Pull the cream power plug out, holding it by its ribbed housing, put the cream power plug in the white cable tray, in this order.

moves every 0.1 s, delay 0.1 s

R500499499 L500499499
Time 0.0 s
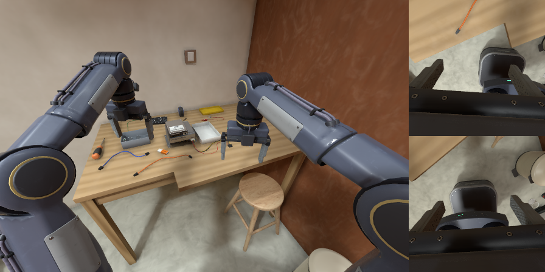C534 R532584344500600500599500487110e561540273 L440575363500600500599500487110e433544290

B504502500
B515506500
B529512500
R500501502 L500501502 B541518499
B549522499
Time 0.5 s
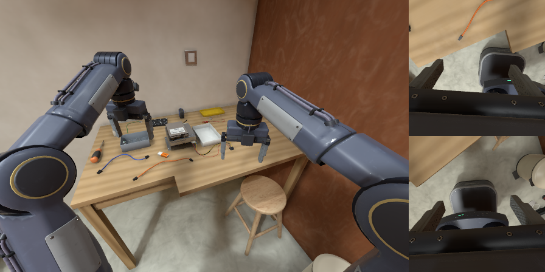C534 R532584345500600500599500487110e561540272 L440574363500600500599500487110e434544289

B553524500
B552523500
B545519499
B537515499
B523510500
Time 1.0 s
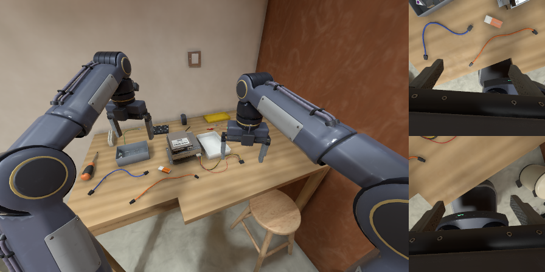C534 R532584344500600500599500487110e562540271 L440575363500600500599500487110e434544288

hold
hold
hold
hold
hold
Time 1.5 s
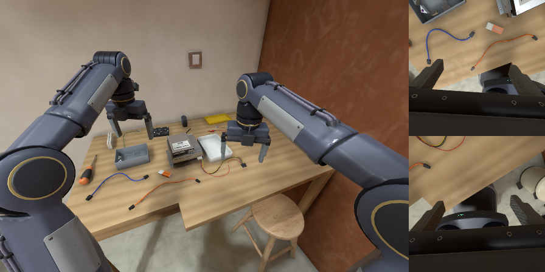C534 R532584344500600500599500487110e561540273 L440574363500600500599500487110e433544290

hold
hold
R497501503502498500496
R492503508504496501484
R485507514508493501500
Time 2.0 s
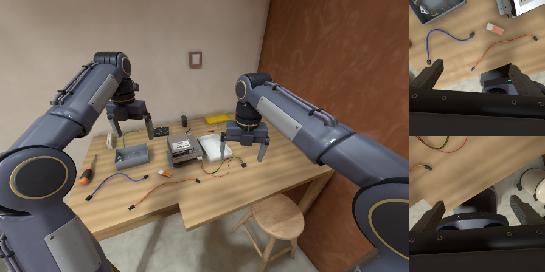C534 R531584346500600502599500489110e561540273 L440574363500600500599500487110e434544290

R479509521511491501472
R475510524513489502500
R474511525514488502485
R474511525514488502500
R474510525514488502488
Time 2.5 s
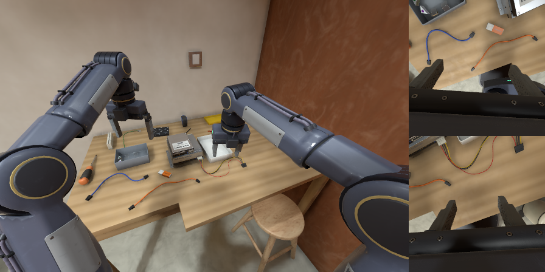C534 R519590358495597522600503508069e558541275 L440574363500600500599500487110e434544290

R473511526514488502500
R473513526514488502489
R473518528513489502500
R475521529512490502496
R478524526510492502500
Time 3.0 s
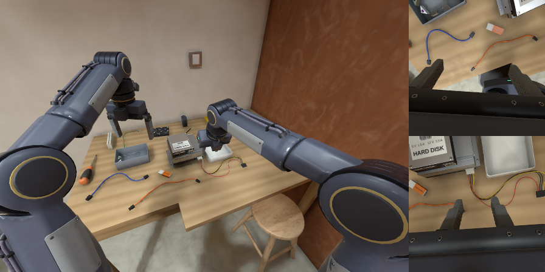C534 R505598372486590542596502529042e555542280 L440574363500600500599500487110e434544290

R484523521507495501500
R491519515
R497512509
R500505503
R500501500
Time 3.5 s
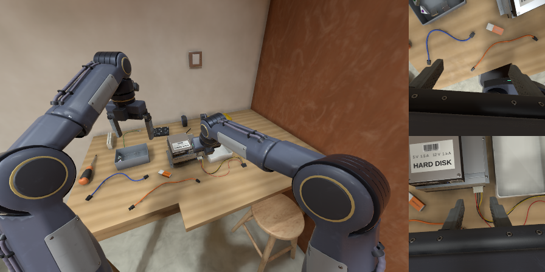C534 R498608381482586548594500535042e550546287 L440575363500600500599500487110e434544290

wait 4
R501499498
hold
hold
R501499499500499500500
hold
